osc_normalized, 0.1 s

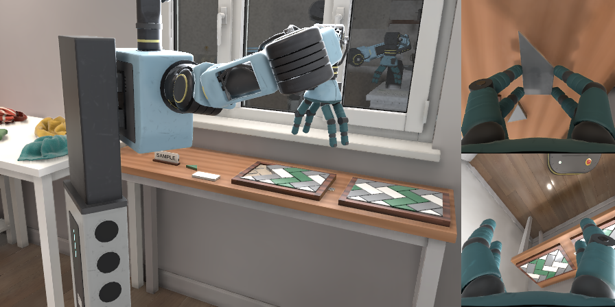R 353 -310 275, 0 0 -100, 0 100 0, 112, tips 19 -66 131, 19 66 131, -19 66 131, -19 -66 131. L 266 607 61, 0 0 -100, 69 72 -1, 40, tips 19 28 130, 19 -28 131, -19 -28 131, -19 28 131. Base. Camera -346 -1018 506, 51 81 -28, 85 -53 3

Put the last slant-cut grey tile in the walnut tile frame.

[0.000, 0.000, 0.000, 0.000, 0.000, 0.000, -1.00, 0.000, 0.000, 0.000, 0.000, 0.000, 0.000, 0.000, 0.000, 0.000, 0.000, 0.000, 0.000, 0.066, -0.148, 0.022, -0.002, 0.002, 0.046, 0.56, 0.000, 0.000, 0.000, 0.000, 0.000, 0.000, 0.000, 0.000, 0.000, 0.000, 0.000, 0.000, 0.000, 0.000, 0.000]
